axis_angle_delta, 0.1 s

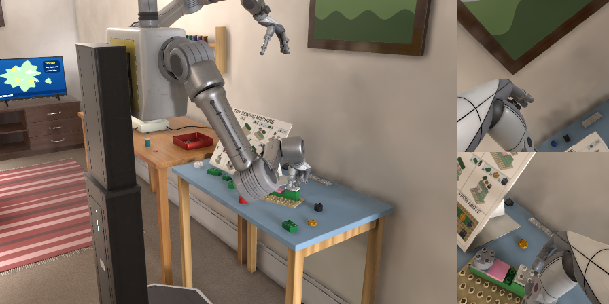R 533 -196 55, -5 16 -99, 95 31 0, 14, tips 16 29 123, 18 69 123, 7 48 69, -11 46 61. L 621 43 555, 0 0 -100, -100 0 0, 104, tips 9 10 133, 25 -112 135, 6 -113 135, -11 -113 131. Base. Camera -512 -1299 687, 53 79 -31, 83 -56 -1

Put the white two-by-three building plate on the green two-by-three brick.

right position: 0.0 0.0 -0.8; rotation: -0.12 0.93 -0.36 0.1; gripper: 0.0; thumb: 0.2 2.5 -0.9; index: 0.4 -2.2 -1.1; middle: 0.0 0.0 0.0; ring: 0.0 0.0 0.0
left position: 0.0 0.0 0.0
base: 0.0 0.0 0.0
